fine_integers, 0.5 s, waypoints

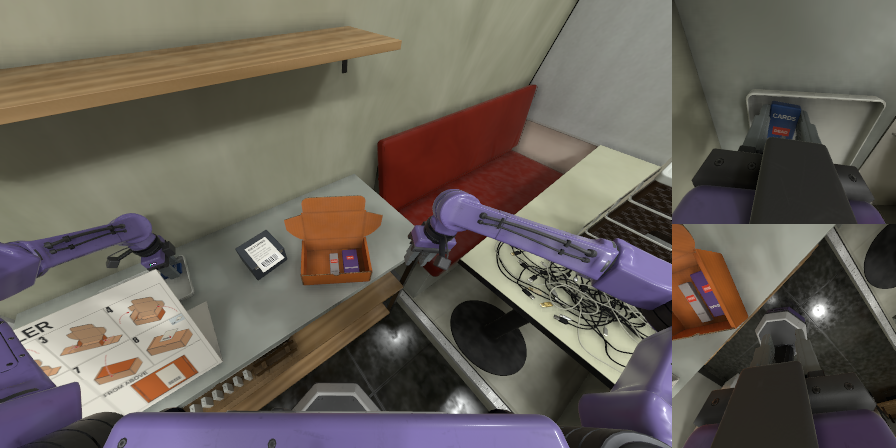R 463 -221 139, 2 14 -99, 1 -99 -14, 32. L 496 543 18, 0 0 -100, -89 -45 0, 39. Base. Camera 128 0 683, 65 0 -76, 0 -100 0
46292,-22142,13853,-30030,-68,-364,3211,49645,54312,1789,26729,-16462,77,3890,0,0,0

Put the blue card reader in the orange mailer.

46286,-22148,13853,-30029,-69,-365,3211,49951,52924,6862,26939,-16259,-2,35,-3,-2,-3
